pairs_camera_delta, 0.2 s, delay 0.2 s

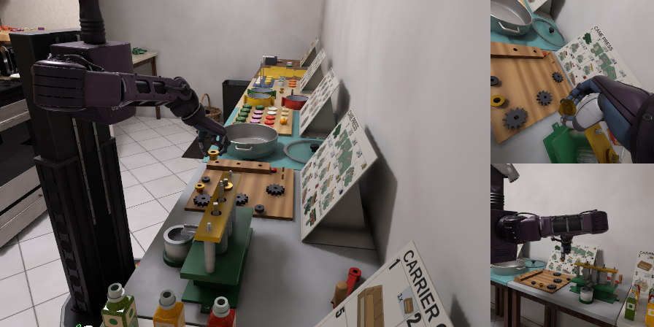R -89 -31 948, -2 90 43, 93 -14 35, 25, tips 13 21 104, 20 59 105, 6 58 104, -9 36 47, -18 35 43. Base. Camera 1408, 2 -90 -43

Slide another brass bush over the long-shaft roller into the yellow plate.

position x=+20 y=+14 z=-118 rotation rx=-0.2 ry=+0.0 rz=+0.1 grip=-15 thumb thumb_x=+1 thumb_y=+16 thumb_z=-4 index index_x=-1 index_y=-9 index_z=-2 middle middle_x=+0 middle_y=-7 middle_z=-2 ring ring_x=+0 ring_y=+0 ring_z=+0 little little_x=+0 little_y=+0 little_z=+0 | base forward=+0 left=+0 turn_left=+0.0
